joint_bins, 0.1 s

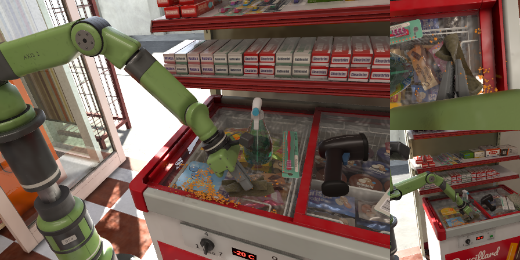R joints -6 75 66 132 -11 55, 643 37 4, 55 -7 -83, 1 -100 9, 5. Camera 707 -466 488, -30 80 -51, 95 28 -13

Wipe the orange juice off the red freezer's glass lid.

128 128 129 131 133 113 16
